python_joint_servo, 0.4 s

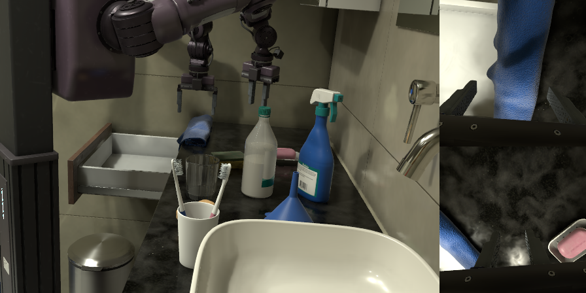R joints 111 13 -117 72 -70 26 -46, 593 -74 290, 6 7 -100, 26 -96 -5, 36. L joints 106 29 -114 94 -73 12 23, 510 139 223, 0 1 -100, 76 -65 0, 105. Torso joints 728. Base. Camera -473 -1199 604, 61 74 -29, 78 -62 7
right.servo_j([1.946, 0.235, -2.048, 1.248, -1.221, 0.449, -0.805])
right.gripper.move(0.036)
left.servo_j([1.843, 0.513, -1.997, 1.635, -1.267, 0.207, 0.400])
left.gripper.move(0.105)
torso.move(0.728)
base.move(0.000, 0.000, 0.000)

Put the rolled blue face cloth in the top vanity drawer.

right.servo_j([1.943, 0.229, -2.057, 1.221, -1.224, 0.458, -0.815])
left.servo_j([1.836, 0.491, -1.992, 1.619, -1.268, 0.209, 0.407])
left.gripper.move(0.108)
